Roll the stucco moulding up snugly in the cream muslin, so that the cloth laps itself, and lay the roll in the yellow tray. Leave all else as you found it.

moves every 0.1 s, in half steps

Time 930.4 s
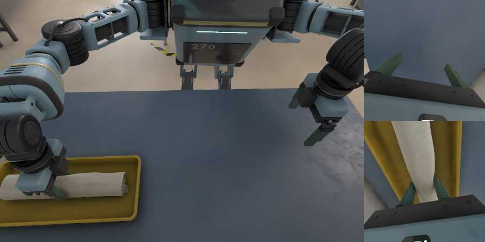C554 R427631290500600492494508599045e422580373 L579610327500600500501500400110e643569368

R502526473
R500516483497500500500
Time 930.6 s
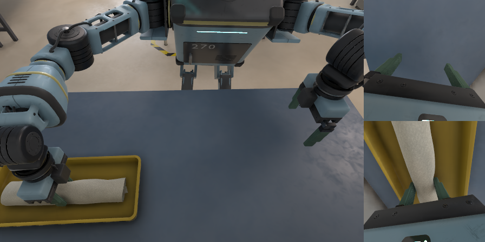C554 R427634287500600492494508599045e426582370 L579610327500600500501500400110e643569368

R500510492497500500517
hold
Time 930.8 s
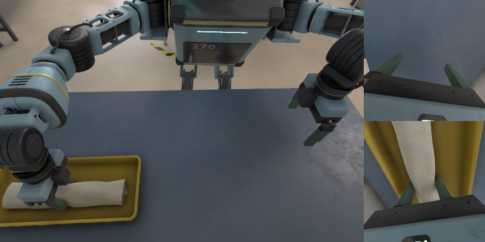C554 R427635287501600491494509599058e426583369 L579610327500600500501500400110e643569368

R500502500
hold
hold
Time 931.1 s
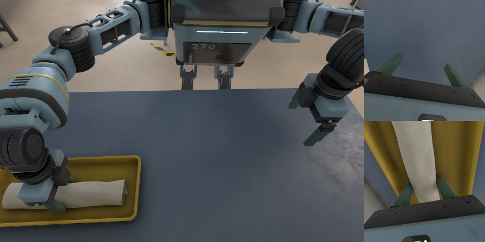C554 R427635287501600491494509599062e427583369 L579610327500600500501500400110e643569368

R500500500
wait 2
R499488501
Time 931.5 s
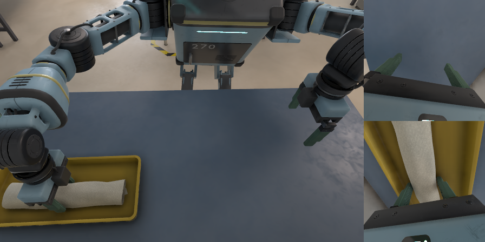C554 R427635287501600491494509599062e427583369 L579610327500600500501500400110e643569368

R499472504500500500511
R500450511
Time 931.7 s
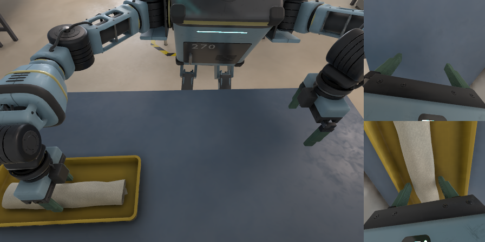C554 R427631287500600491494509599073e427582369 L579610327500600500501500400110e643569368

R501438521501500499514
R498438541503500500500
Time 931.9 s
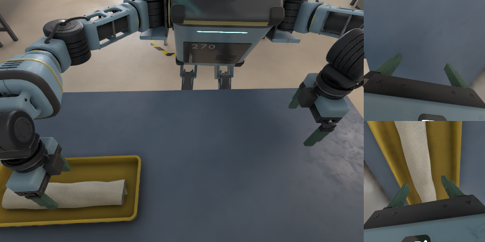C554 R427625289501600491494509599083e425579371 L579610327500600500501500400110e643569368

R498442561504500501512
R496446573506500500500e446474553
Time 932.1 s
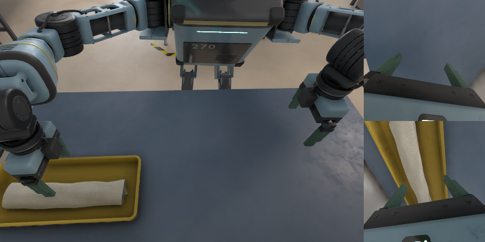C554 R427617297500600493494507600095e419576376 L579610327500600500501500400110e643569368

R496450579507500499510e448476559
R496452582e451480556
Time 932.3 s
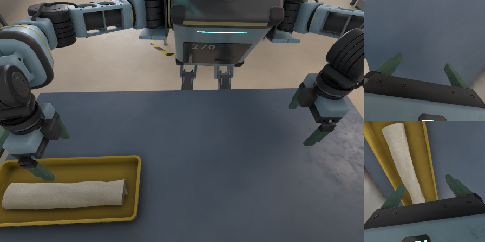C554 R426612306500600494494505600105e413573382 L579610327500600500501500400110e643569368

R496454576504500499505e458486552
R496466559504500499500e473490535
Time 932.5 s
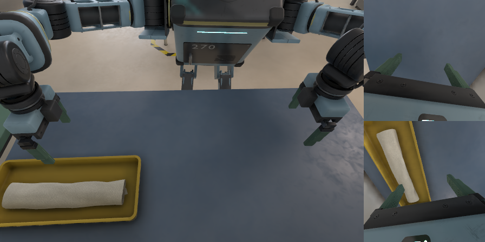C554 R426608312500600495494505600110e408572388 L579610327500600500501500400110e643569368

R499478540504500499500
R500490520
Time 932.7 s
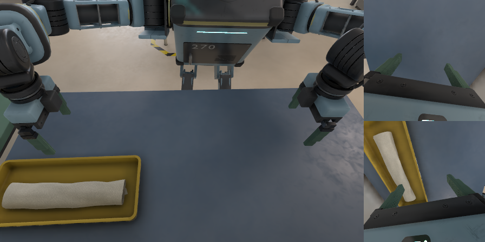C554 R425605317500600496494504600110e406571391 L579610327500600500501500400110e643569368

R500496506
hold
